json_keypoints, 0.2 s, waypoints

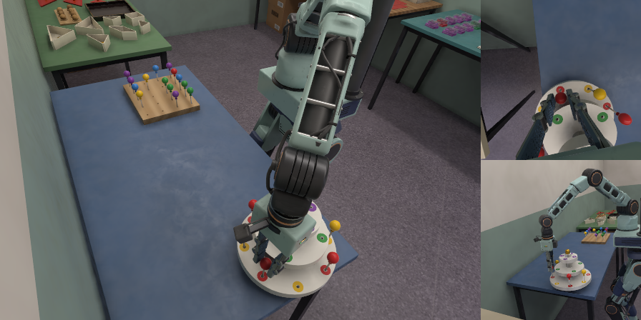R 416 435 114, 4 -2 -100, 21 -98 3, 30. Base. Camera 648 637 701, -40 -59 -70, -86 51 7
{"arm": {"points": [411.6, 438.1, 233.8, 410.8, 459.7, 113.2, 421.2, 410.9, 114.7]}, "base": [0.0, 0.0, 0.000]}

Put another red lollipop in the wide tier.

{"arm": {"points": [411.6, 438.1, 234.1, 409.9, 464.4, 113.3, 422.3, 406.3, 115.1]}, "base": [-0.5, -0.1, 0.000]}
